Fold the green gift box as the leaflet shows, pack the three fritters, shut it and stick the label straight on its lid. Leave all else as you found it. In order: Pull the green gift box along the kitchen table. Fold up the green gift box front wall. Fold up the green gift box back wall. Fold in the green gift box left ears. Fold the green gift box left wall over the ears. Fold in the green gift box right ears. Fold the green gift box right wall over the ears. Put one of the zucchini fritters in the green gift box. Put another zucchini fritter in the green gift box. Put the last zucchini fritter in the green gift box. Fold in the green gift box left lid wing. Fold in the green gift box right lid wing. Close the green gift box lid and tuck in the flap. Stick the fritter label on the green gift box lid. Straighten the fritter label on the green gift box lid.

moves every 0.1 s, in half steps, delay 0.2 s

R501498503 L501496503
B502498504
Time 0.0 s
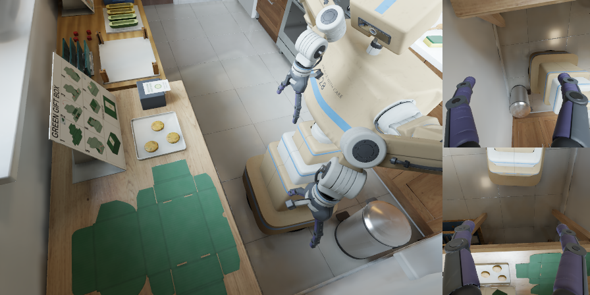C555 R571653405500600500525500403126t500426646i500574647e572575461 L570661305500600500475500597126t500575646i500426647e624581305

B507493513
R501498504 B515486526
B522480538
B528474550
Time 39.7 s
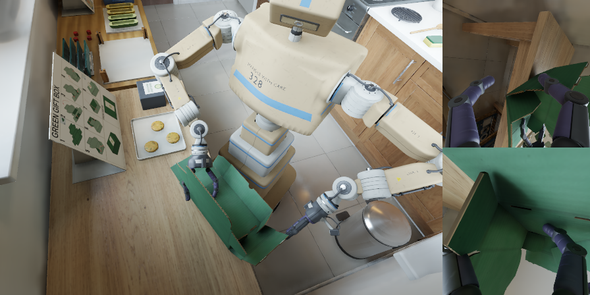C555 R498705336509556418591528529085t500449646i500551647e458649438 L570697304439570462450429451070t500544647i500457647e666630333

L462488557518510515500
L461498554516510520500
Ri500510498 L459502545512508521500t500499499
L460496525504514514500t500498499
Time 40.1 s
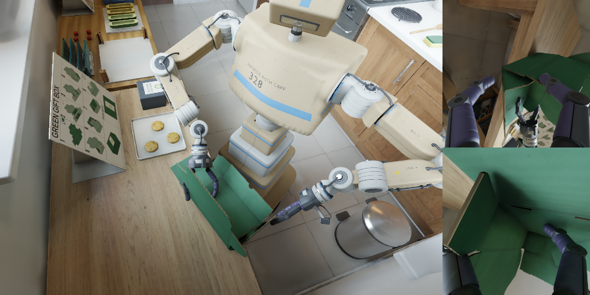C555 R498705336509556418591528529085t500449646i500551647e458649438 L562693316431569476452432445072t500546646i500457647e664629331

L461490502494524504500
L461488491491530497500t500499500
L463488490491532490500
Ri500509499 L467488491494532487500
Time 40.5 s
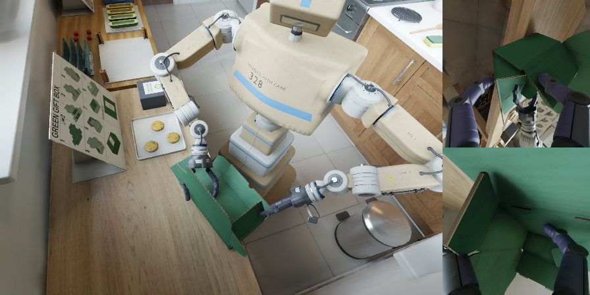C555 R498705336509556418591528529086t500449646i500551646e458649438 L553692320424563486450429450070t500544645i500457647e661631329

L471492492497532484500
L476494496500528481500t500500501
Ri500509500 L483496501502524475500i500502500
L486500504503522472500e429466474
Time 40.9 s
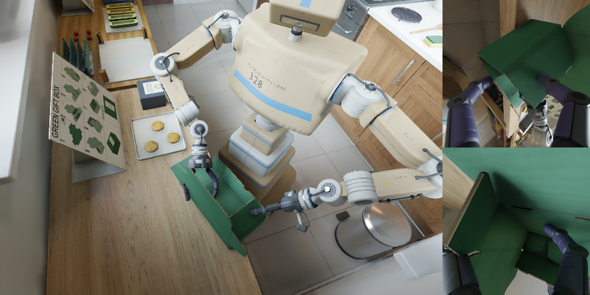C555 R498705336509556418591528529086t500449646i500551646e458649438 L547691318429570501434433466071t500543645i500456646e652629324

Rt500503501 L486502504504520470500i500503500
L487504502503518467500
L489506502501514466500i500503500
L490514505496506469500i500504500
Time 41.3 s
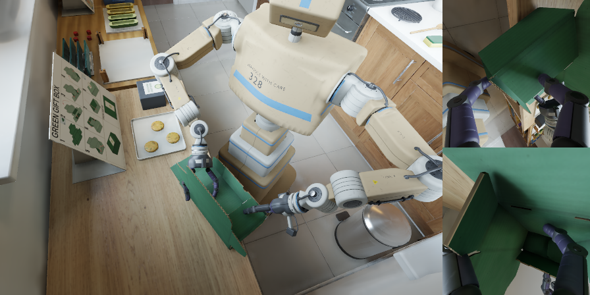C555 R498705336509556418591528529086t500449646i500551647e458649438 L545692319445583514417449476071t500543646i500456646e638623319

Rt500503500 L492520506487500470500
Ri500508499 L495516503486498478500t500501500
hold
L502502501
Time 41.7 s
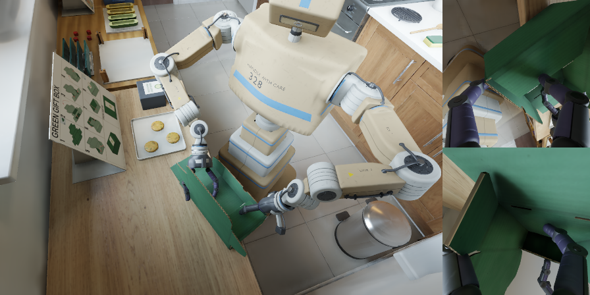C555 R498705336509556418591528529085t500449646i500551647e458649438 L543696320465593511407467482069t500543646i500457646e622617318

hold
hold
Li500502501
Rt500502500 L498502493501498492500t500502500i500499501
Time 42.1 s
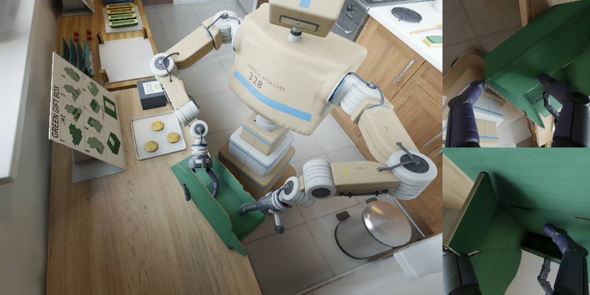C555 R498705336509556418591528529085t500449646i500551646e458649438 L543696320466594510407468482069t500544646i500458646e619617318

L493508483501496479500
Ri500508500 L490512480498492474500t500502500i500499500
L494514487495488477500
L499516491494486479500t500499500
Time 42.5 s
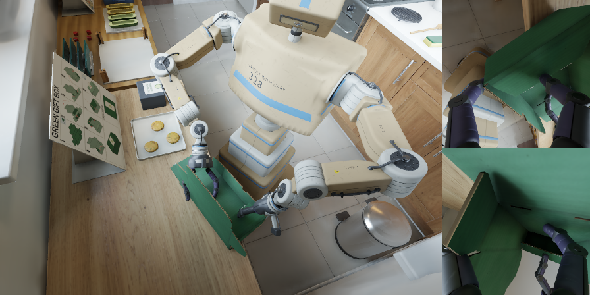C555 R498705336509556418591528529085t500449646i500551646e458649438 L542698318475596510405477480074t500545646i500455647e613616318

Rt500502501 L501518492494484479500t500495500i500507499
L506516494495490484500t500491500i500512499
L513510498494504494500i500513499
L519506500492520499500t500496500i500508500
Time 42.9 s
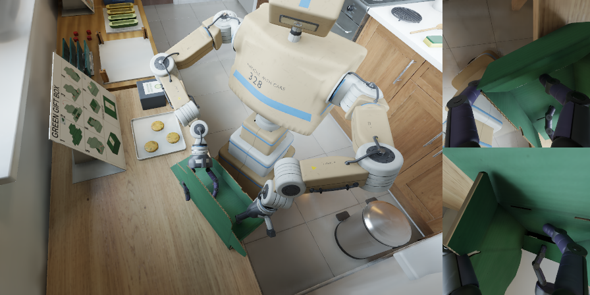C555 R498705337509556418591528529086t500449646i500551647e458649438 L542702316489599505405491471073t500544646i500454646e601615321

L524506498489534502500t500499500i500503501
L524506491488546504500t500501500i500499501
Ri500507499 L519506487485552506500t500496500i500503500
L514504484484556505500i500503500
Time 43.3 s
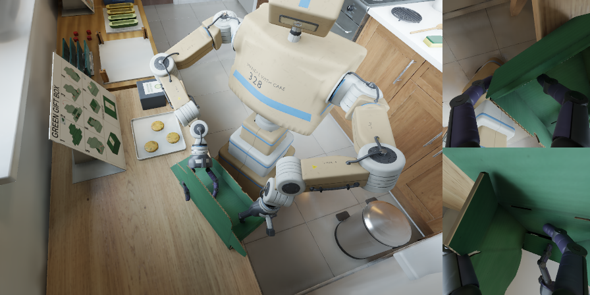C555 R498705337509556418591528529086t500449646i500551647e458649438 L545703316490599501401490490065t500542646i500460647e602615320

Rt500503500 L507504479484558505500t500502500i500495500
L500504475483564507500t500504500
L494502473481568506500t500504500
L488500473481566506500t500502500
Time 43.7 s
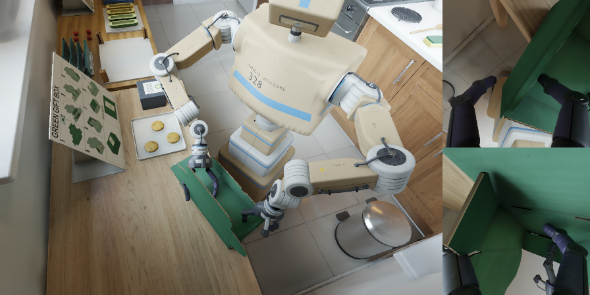C555 R498705336509556418591528529086t500449646i500551647e458649438 L547705311484599495407487535068t500543646i500459647e607615319

L484500473481564506500e497494501
L487500481485548506500
L494500492t500498500
L501500498497504501500t500497500
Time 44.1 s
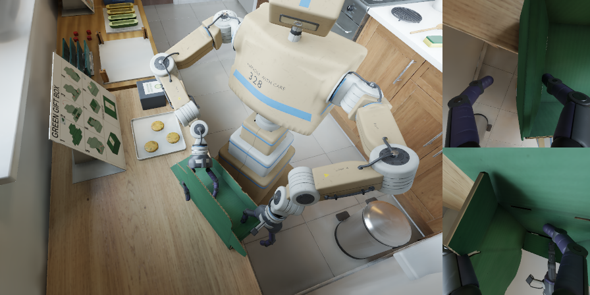C555 R498705336509556418591528529085t500449646i500551647e458649438 L544705305476597492435490576076t500549646i500455647e609614319

L500498500500500500500t500496500
Lt500495500
hold
Lt500499500i500504500
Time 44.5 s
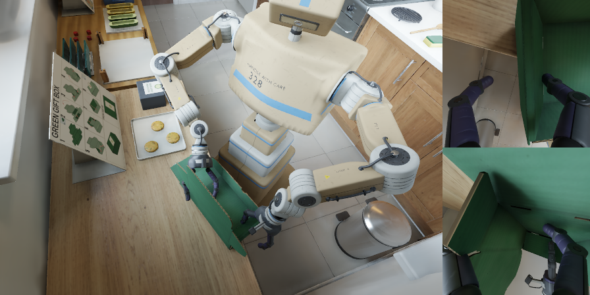C555 R498705336509556418591528529085t500449646i500551647e458648438 L543705305475596492439491579076t500548646i500455647e609613319

Lt500501500
Li500504500
Lt500499500i500505500
Li500505500
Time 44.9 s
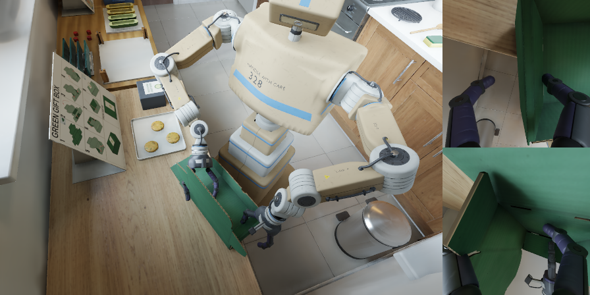C555 R498705336509556418591528529085t500449646i500551647e458648438 L543705305475596492439491579074t500549646i500458647e609613319

Li500505500
Rt500502501 Li500505500
Li500505499
Li500505499
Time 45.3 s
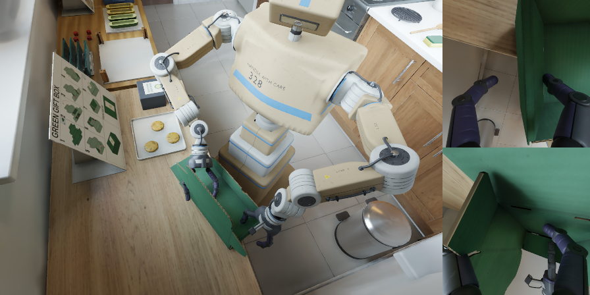C555 R498705336509556418591528529085t500449646i500551647e458648438 L543705305475596492439491579069t500549646i500464647e609613319

Li500505500
Li500505500
Rt500503500 Li500504500
Li500505500
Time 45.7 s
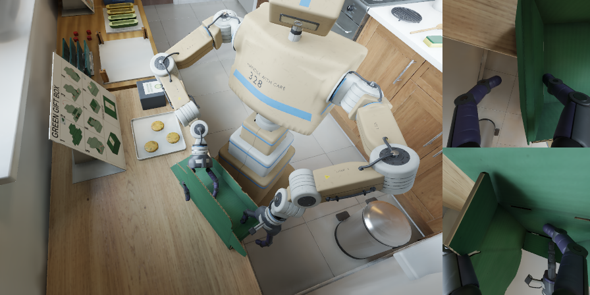C555 R498705336509556418591528529086t500448646i500551647e458648438 L543705305475596492439491579063t500549646i500470646e609613319

Rt500503500 Li500505500
Li500505500
Ri500507500 Li500505500
Li500505500
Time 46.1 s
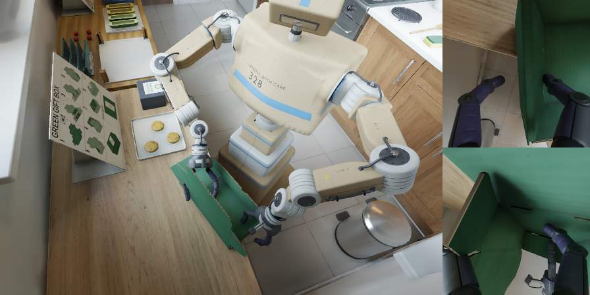C555 R498705336509556418591528529085t500449646i500551647e458648438 L543705305475596492439491579057t500549646i500475646e609613319

Rt500503501 Li500504500
Li500504500
Li500504500
Li500504500
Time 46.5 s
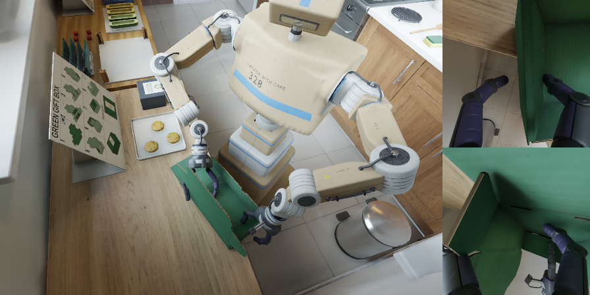C555 R498705337509556418591528529085t500449646i500551647e458648438 L543705305475596492439491579052t500549646i500480646e609613319

Li500505500
Ri500506499 Li500505500
Rt500503500 Li500505500
Li500505500
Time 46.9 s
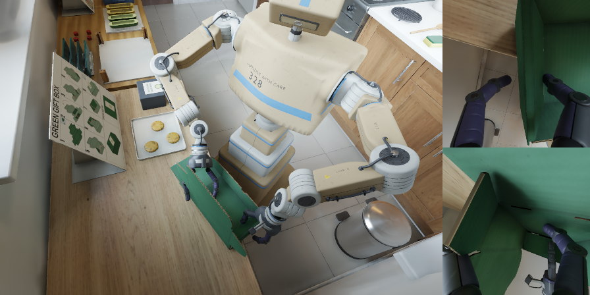C555 R498705337509556418591528529086t500449646i500551647e458648438 L543705305475596492439491579047t500549646i500485646e609613319

Li500505500
Rt500503500 Li500505500
Li500505500
Lt500495500i500504498
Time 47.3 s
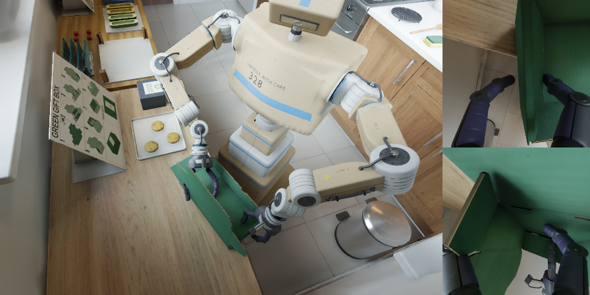C555 R498705336509556418591528529085t500449646i500551646e458648438 L543705305475596492439490579041t500549646i500491647e609613319

Lt500485499i500514492
Ri500506500 Lt500474497i500525483
Lt500470494i500530478
Lt500478495i500527480
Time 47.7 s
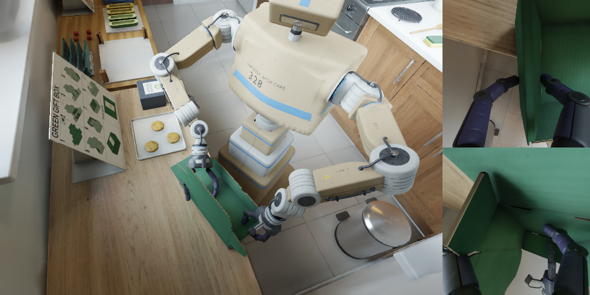C555 R498705336509556418591528529085t500449646i500551646e458649438 L543706305475597492439491579026t500542646i500499643e609613319

Rt500503501 Lt500474493i500531478
Li500531479
hold
L499498504i500531478
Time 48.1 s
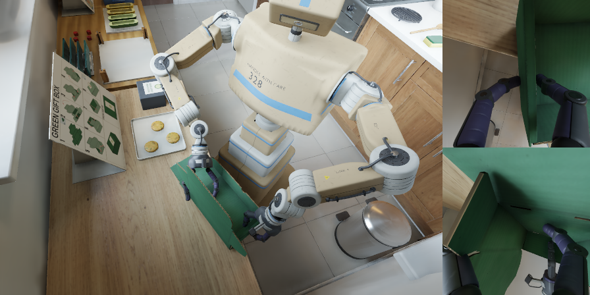C555 R498705336509556418591528529085t500449646i500551646e458648438 L543706305475597492439491579018t500536645i500502642e609614319

Lt500481494i500530477
Lt500483495i500530478
hold
Li500530477
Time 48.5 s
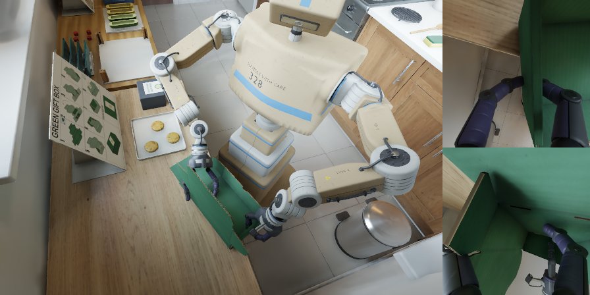C555 R498705337509556418591528529085t500449646i500550646e458648438 L544706304475597492439491579003t500526644i500507642e609614319

Lt500482494i500530476
L494498506
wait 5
Ri500506501
hold
hold
Rt500504500i500507500
hold
hold
Lt500483494i500528478
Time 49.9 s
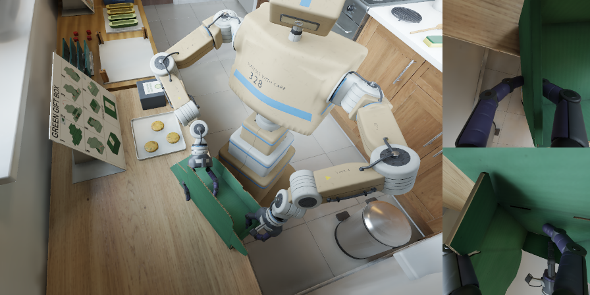C555 R498705337510556418591528530084t500449646i500550647e458648438 L544706304475597492439491579003t500526644i500507642e609614319

L496500507t500492498i500515491
L498502506t500501500i500501500
Ri500507499 L499506504t500502500i500498500
Rt500503500 L501508503t500504500i500496500
L498504506t500512501i500480501
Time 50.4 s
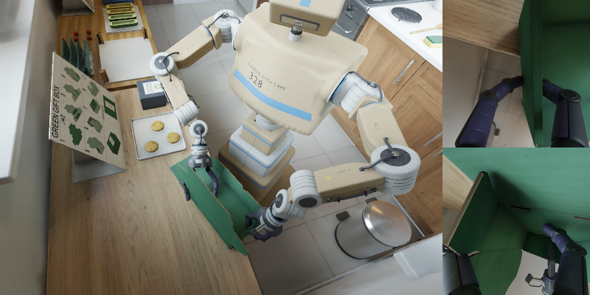C555 R498705337510556418591528530084t500450646i500550647e458648438 L544706304475596492439491579004t500527645i500506643e610614319

Rt500502501 L494498511t500515501i500464501
L494496513t500508501i500470502
L494496513t500499501i500483502
L495496509t500494501
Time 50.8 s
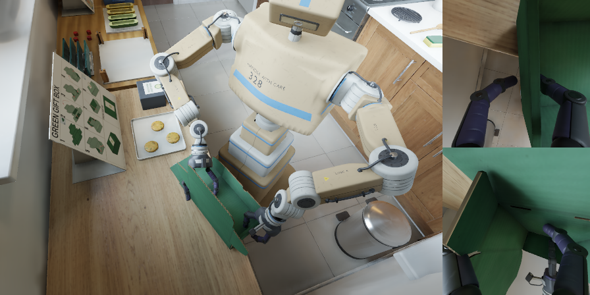C555 R498705337509556418591528530085t500450646i500551646e458648438 L543707305475596492439491579034t500539645i500488644e609614319

Rt500502500 Lt500492500i500499501
Lt500492500
hold
L502492501
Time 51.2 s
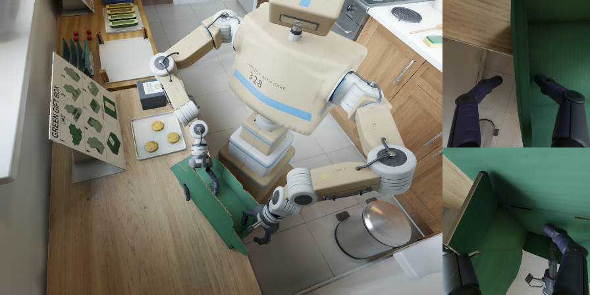C555 R498705337509556418591528529085t500449646i500551646e458648438 L542707307475597492439491579048t500535646i500471646e608614319

L502462501500498500500
L504432501501494503500
Ri500507500 L513424504506480508500
L523432508511466512500
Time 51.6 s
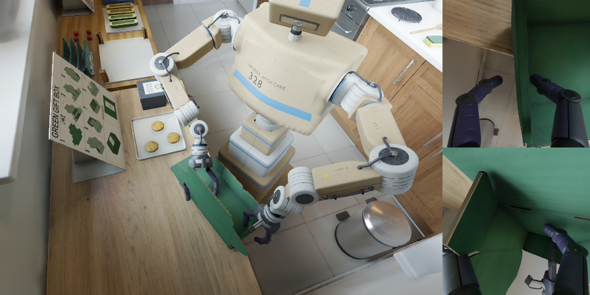C555 R498705337509556418591528529085t500449646i500550646e458648438 L542704306475596492439491579043t500530646i500471646e609612319

L523450512511454510500
L522466516511446504500
L520482517512444496500
L515490518511442491500e475484506
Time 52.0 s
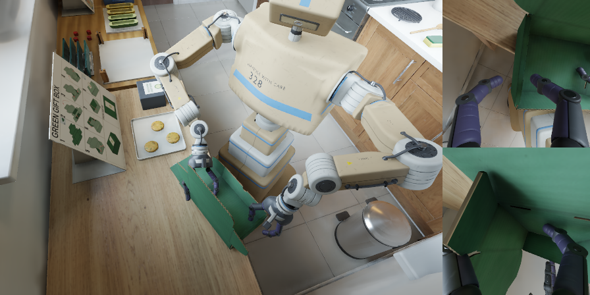C555 R498705337509556418591528529085t500449646i500550646e458648438 L546690308470595491423481561042t500530646i500471646e619607320

L513494517511442491500
L513494517512442496500
L511496516512446502500
Rt500502501 L511500516512446508500
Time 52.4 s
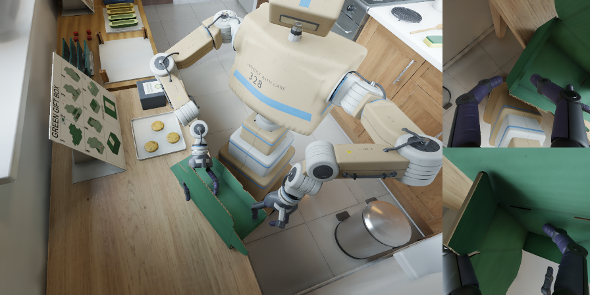C555 R498705337509556418591528529085t500449646i500551647e458649438 L550687311478597488404481520042t500530646i500471646e617604321

L509502518512446515500
L507504517510448520500
L505504516510448527500
L505506516509450528500
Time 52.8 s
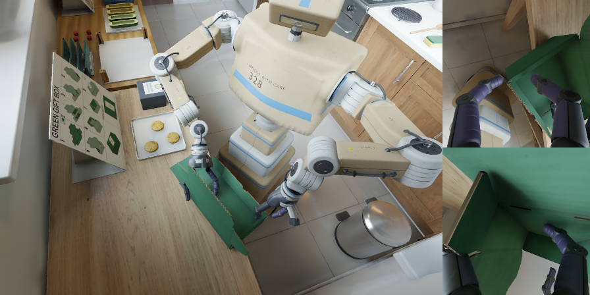C555 R498705337509556418591528529086t500449646i500551647e458649438 L552688314478597488406475477042t500530646i500471646e620606320

L503508516502454532500
L502512513492462535500e540530499
Rt500503500 L497514508483474537500e532534498
L495516503477480537500e526542498
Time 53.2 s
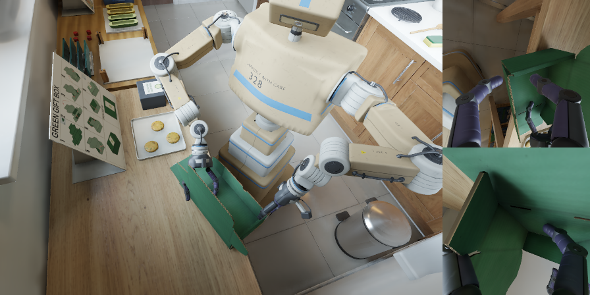C555 R498705337509556418591528529086t500449646i500551647e458649438 L553689317463591481428459444042t500530646i500471646e629612319

L489514496480486527500
L484512492489492515500
L489516494
Rt500502500 L496520499
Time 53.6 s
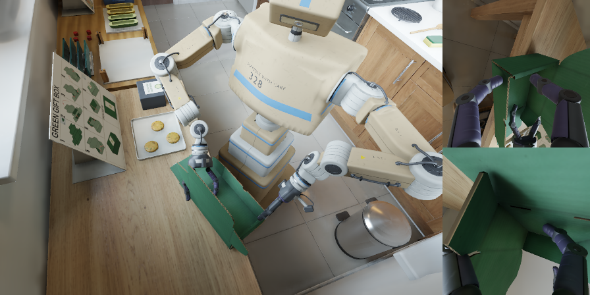C555 R498705337509556418591528529085t500449646i500550647e458649438 L551692317446576463451436441042t500530646i500471646e634620318

L498522499
L498524499t500499500
L500520500t500495499i500504499
Lt500490499i500509499
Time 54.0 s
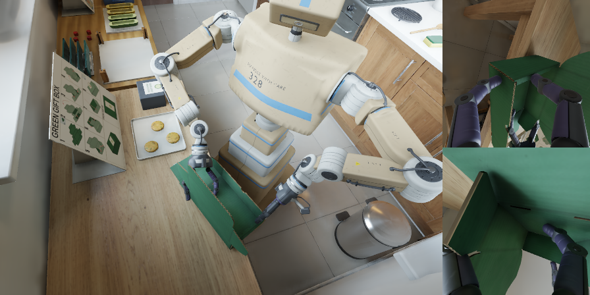C555 R498705337509556418591528529085t500449646i500550647e458649438 L550696316445573460454433442046t500532646i500469646e634624318

hold
Ri500508500 L498510499i500508499
L497488503
L497468508
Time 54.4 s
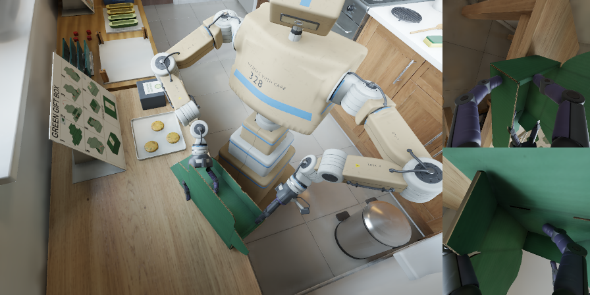C555 R499705337509556418591528529084t500449646i500550647e458649438 L550697316444572460454432442048t500534646i500470646e635625318

L497470508t500493499i500508498
Ri500508500 Lt500503501i500499501
Lt500505501
Rt500501501i500508499 Li500497501
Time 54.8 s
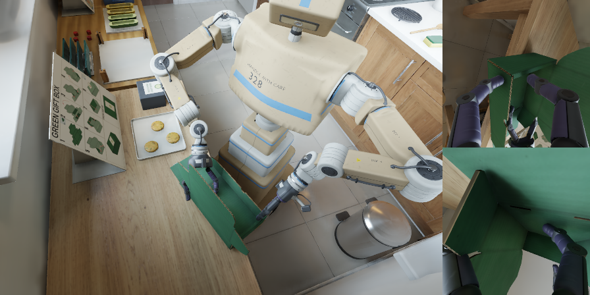C555 R498705337509556418591528529085t500450646i500550647e458649438 L550693317445573460453434442035t500525645i500473646e633621318

hold
hold
R494502519503500503500t500500501i500511499 L497498508504502495500t500495500i500505500
R485488533503502503500t500499500 L496498511508504490500
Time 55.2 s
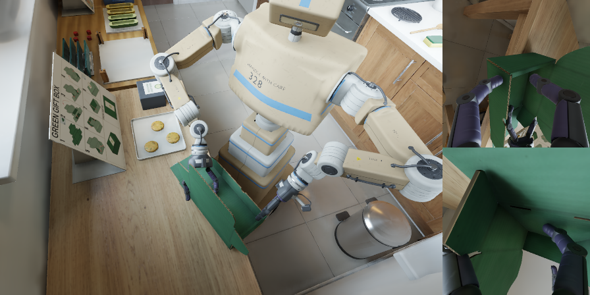C555 R498705337509556418591528529085t500449646i500550647e458649438 L550693317445574461453434441042t500529646i500471647e633621318

R480474540506504502500 L498498512508504488500t500495500i500506500
R483462539511500498500i500501500 L499498515509504486500t500495500i500506500
R485460537519496494500t500499500i500494501 L498498512511504487500t500495500i500506500
R485460539528494492500i500493501 L497500509511506487500t500495500i500506500
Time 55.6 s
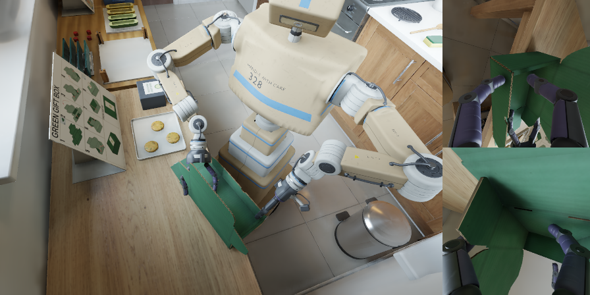C555 R496702342507558419592528528096t500448647i500560646e454646441 L549693318449578465448439440032t500524646i500475647e630619318

R486460542532492492500i500494501 L499502510509506486500t500495500i500506500
R485460544532492492500i500497500 L499502508509504486500t500495500i500506500
R485460544532492492500 L497504508510504489500t500495500i500506500
R489460545532492492500 L496506507510506489500t500495500i500506500
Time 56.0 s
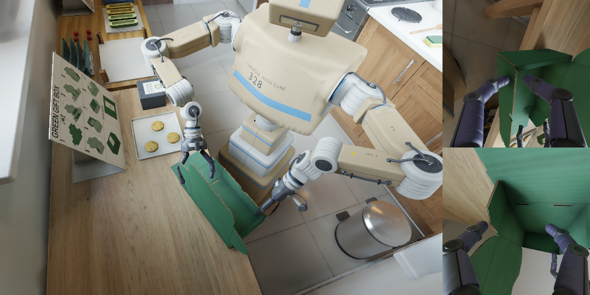C555 R493694351514571431592517536091t500447647i500554647e451635443 L549694321456586473440450438019t500518646i500482647e626616318

R498460550525486496500 L496508505509506486500t500495500i500506500
R509464556516480501500e496456511 L498510506509504486500t500495500i500506500e475494500
R518464565508476507500 L498510506508504488500t500495500i500500499e474490502
R524468567502474511500 L497508503510504489500t500499499i500502499e474496502
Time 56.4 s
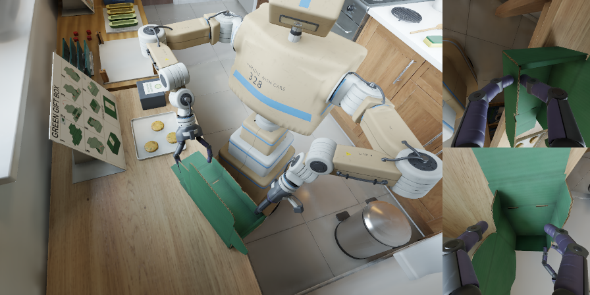C555 R492687361522582448589504545090t500447647i500553647e450624444 L548696322464591481433460437006t500512646i500489647e622615318

R518482542502482507500 L496508505510504489500t500490495i500517492
R506492515 L496508505508504488500t500482489i500531482
L499504502504504493500t500475485i500537475
L500500500501504498500i500535476
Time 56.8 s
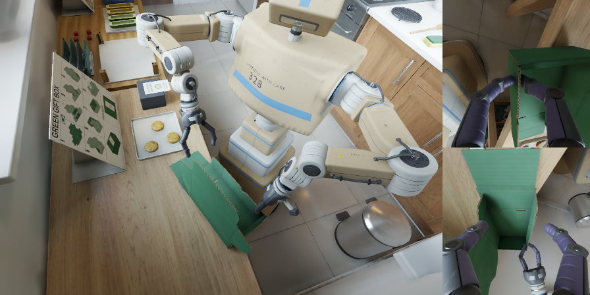C555 R496681372525585454581508559090t500447647i500553647e448618449 L548698323472595489428472436000t500508645i500492646e617613318

L498496489500512500500
L495494477500524500500
L492494472500530500500
L490496473500532500500
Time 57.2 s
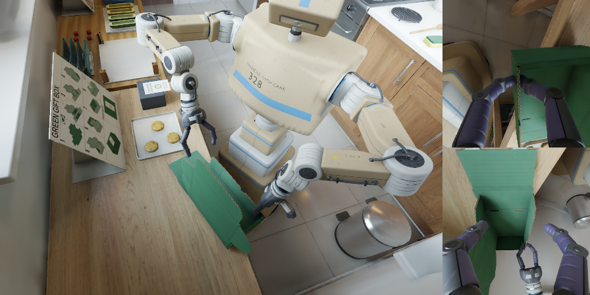C555 R496681373526585455580507559090t500447647i500553647e448617449 L547699322475596493424476440000t500507645i500494645e615613318

L487496475499532502500
L487496475497530501500
L486496474498532499500
L484496478500530500500
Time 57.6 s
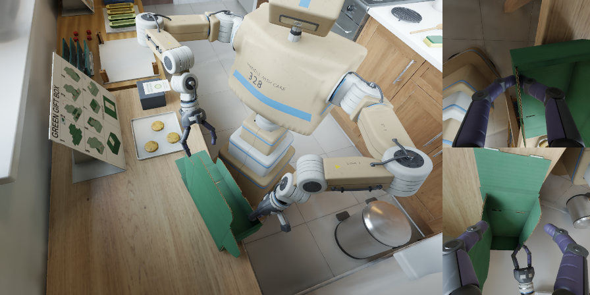C555 R496681373526586455580507559090t500447647i500553647e448617449 L545699316474597500412476459000t500507645i500494645e615614318

L489498488499518502500
hold
hold
R497498509500498500500t500504500i500495500 Lt500481490i500527484
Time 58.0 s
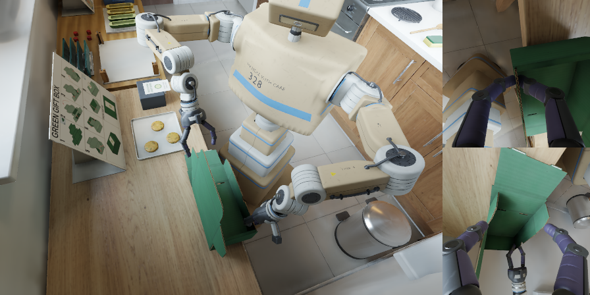C555 R496681373526586455580507559090t500447647i500553647e448617449 L542699311474597505406476478000t500507645i500494645e611613319

R492498516500496500500t500510500 Lt500493497i500510496
R491496520500496500500i500495500 L501500503t500501500i500499500
R489496520500496500500t500501499i500495500 L501496503t500503500i500497500
R490498518500496500500i500495500 L501472504t500505500i500496500
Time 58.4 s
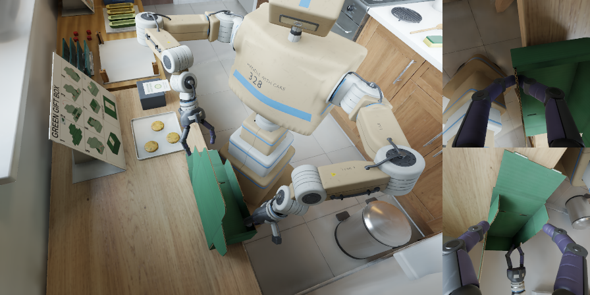C555 R495681374526586455579507560082t500451647i500549647e447617450 L542699311474596504406475478000t500508645i500494646e611613319

R491498520500496500500t500499500i500496500 L496444507501500498500t500518500i500482500
R491498520500496500500t500502500 L484438509502498494500t500529500i500470500
R489498520500496500500t500500501i500498500 L470448515505496491500t500528500i500470500
R490498518500496500500t500504500i500492500 L447464518511494485500
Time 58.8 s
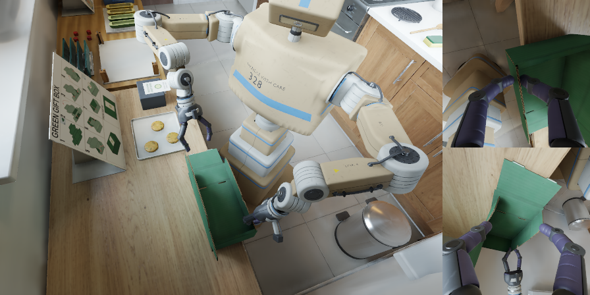C555 R493681378528586456578507563075t500453646i500544647e445618455 L542693311474597504405476478013t500516645i500487646e611610319

R492498518500496500500t500499500i500499500 L429476523515492480500i500491500
R492498518500496500500t500505500i500494500 L424484525516492478500e349492574
R492498516t500501500i500503500 L428488524515492480500e345506598
R496498513500498500500 L446484518508496488500
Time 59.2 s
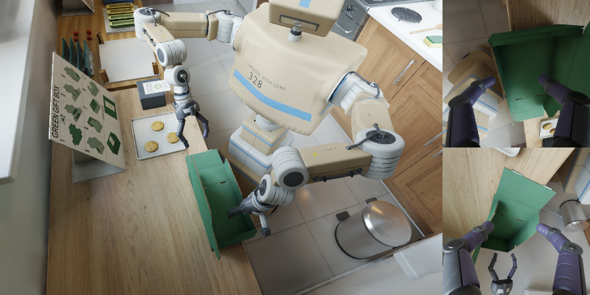C555 R490681382529585457576507565067t500456646i500540647e444618459 L531685315484598511405488473068t500543646i500458646e592605326

Ri500504500 L473486512
R504496501
hold
hold
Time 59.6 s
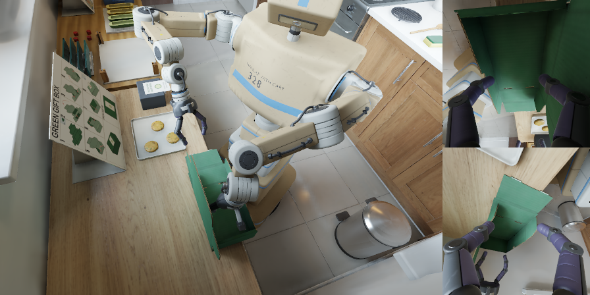C555 R489681384530585457575507566068t500457646i500542647e443619462 L519683319494598518405500469070t500544645i500457647e570607342

hold
hold
L508498503
hold
